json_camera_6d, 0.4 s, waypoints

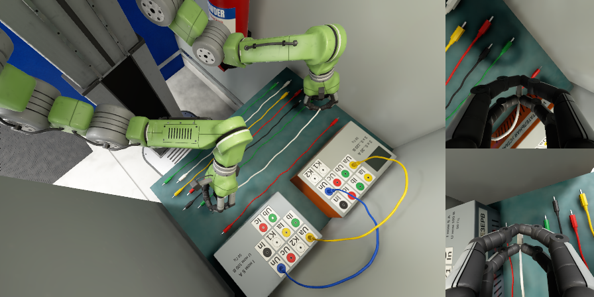R -21 165 629, -16 77 62, -55 -59 59, 0, tips 18 -5 143, 18 4 142, -18 8 144, -18 -8 144. L 320 -150 698, 37 34 86, 92 -2 -39, 0, tips 18 5 143, 18 -4 141, -18 -9 144, -18 7 144. Base. Camera 746, -6 -30 -95
{"right": {"position": [-0.021, 0.165, 0.629], "rotation": [-0.818, 0.246, -0.521, -0.552, -0.590, 0.588], "gripper": 0.000, "thumb": [0.018, -0.005, 0.143], "index": [0.018, 0.004, 0.142], "middle": [-0.018, 0.008, 0.144], "ring": [-0.018, -0.008, 0.144]}, "left": {"position": [0.320, -0.150, 0.698], "rotation": [0.118, -0.941, 0.316, 0.920, -0.017, -0.392], "gripper": 0.000, "thumb": [0.018, 0.005, 0.143], "index": [0.018, -0.004, 0.141], "middle": [-0.018, -0.009, 0.144], "ring": [-0.018, 0.007, 0.144]}, "base": [0.000, 0.000, 0.000]}

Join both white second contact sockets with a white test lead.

{"right": {"position": [-0.025, 0.158, 0.627], "rotation": [-0.943, 0.212, -0.257, -0.330, -0.696, 0.637], "gripper": 0.000, "thumb": [0.018, 0.026, 0.120], "index": [0.018, -0.037, 0.106], "middle": [-0.018, -0.037, 0.104], "ring": [-0.018, 0.038, 0.104]}, "left": {"position": [0.295, -0.141, 0.696], "rotation": [0.056, -0.926, 0.373, 0.932, -0.086, -0.352], "gripper": 0.000, "thumb": [0.018, -0.026, 0.119], "index": [0.018, 0.037, 0.106], "middle": [-0.018, 0.038, 0.103], "ring": [-0.018, -0.039, 0.102]}, "base": [0.000, 0.000, 0.000]}
